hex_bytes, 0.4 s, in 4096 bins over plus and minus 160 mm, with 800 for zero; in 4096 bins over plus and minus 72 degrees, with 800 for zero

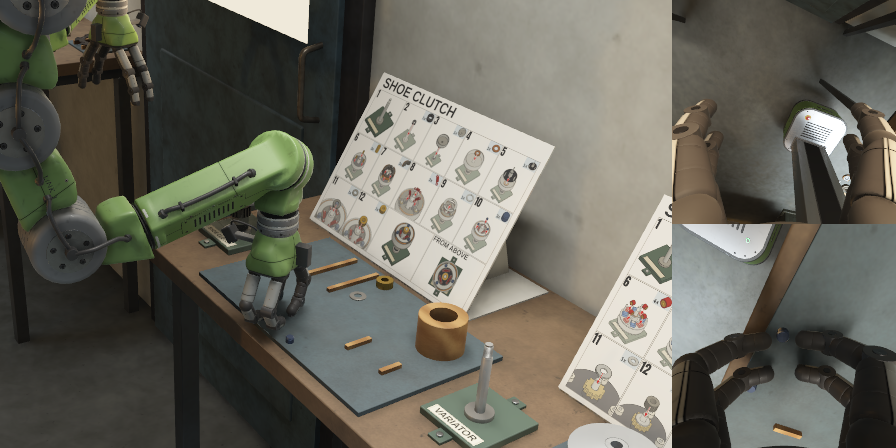R -51 750 1233, 0 100 0, 42 0 91, 20, tips 18 -18 131, 18 18 131, -18 18 131, -18 -18 130. L -402 594 1815, 0 100 0, 82 0 -58, 126, tips 18 74 147, 18 -74 147, -18 -74 147, -18 74 147. Base. Camera 762, 2 43 90, 100 -5 0

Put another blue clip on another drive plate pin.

80C801861800800800F098008598008007B88068007BF8018008397FF800800800800800800000800800800800800800800800800800800800800800800
